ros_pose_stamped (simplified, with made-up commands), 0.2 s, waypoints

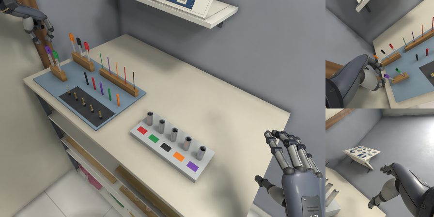R 542 -254 181, 67 61 -43, 32 28 90, 96, tips 15 -12 123, 21 106 124, 4 106 125, -13 107 122, -28 104 102. L 497 563 169, 0 0 -100, -100 -7 0, 22, tips 15 -29 124, 24 -65 125, 7 -66 125, -10 -40 66, -21 -39 59. Base. Camera 214 -183 553, 58 38 -72, 61 -79 8
right_pose: {position: {x: 0.5420, y: -0.2540, z: 0.1810}, orientation: {x: 0.344, y: 0.771, z: 0.490, w: 0.217}}
right_gripper: {position: 0.0960}
right_thumb: {thumb_x: 0.0150, thumb_y: -0.0121, thumb_z: 0.1231}
right_index: {index_x: 0.0211, index_y: 0.1057, index_z: 0.1242}
right_middle: {middle_x: 0.0040, middle_y: 0.1064, middle_z: 0.1253}
right_ring: {ring_x: -0.0125, ring_y: 0.1067, ring_z: 0.1216}
right_little: {little_x: -0.0282, little_y: 0.1044, little_z: 0.1022}
left_pose: {position: {x: 0.4972, y: 0.5628, z: 0.1687}, orientation: {x: 0.731, y: -0.682, z: 0.001, w: 0.002}}
left_gripper: {position: 0.0217}
left_thumb: {thumb_x: 0.0152, thumb_y: -0.0288, thumb_z: 0.1239}
left_index: {index_x: 0.0238, index_y: -0.0652, index_z: 0.1249}
left_middle: {middle_x: 0.0065, middle_y: -0.0656, middle_z: 0.1250}
left_ring: {ring_x: -0.0102, ring_y: -0.0404, ring_z: 0.0658}
left_little: {little_x: -0.0211, little_y: -0.0391, little_z: 0.0591}
base: {forward: 0.0000, left: 0.0000, turn_left: 0.000}

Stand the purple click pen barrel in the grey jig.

right_pose: {position: {x: 0.5419, y: -0.2541, z: 0.1810}, orientation: {x: 0.344, y: 0.771, z: 0.490, w: 0.217}}
right_thumb: {thumb_x: 0.0149, thumb_y: -0.0120, thumb_z: 0.1231}
right_index: {index_x: 0.0211, index_y: 0.1056, index_z: 0.1243}
right_ring: {ring_x: -0.0126, ring_y: 0.1067, ring_z: 0.1216}
left_pose: {position: {x: 0.4972, y: 0.5630, z: 0.1692}, orientation: {x: 0.731, y: -0.682, z: 0.001, w: 0.002}}
left_gripper: {position: 0.0223}
left_thumb: {thumb_x: 0.0153, thumb_y: -0.0283, thumb_z: 0.1246}
left_middle: {middle_x: 0.0065, middle_y: -0.0658, middle_z: 0.1250}
left_ring: {ring_x: -0.0103, ring_y: -0.0404, ring_z: 0.0659}
left_little: {little_x: -0.0214, little_y: -0.0391, little_z: 0.0601}
base: {forward: -0.0002, left: 0.0000, turn_left: 0.000}
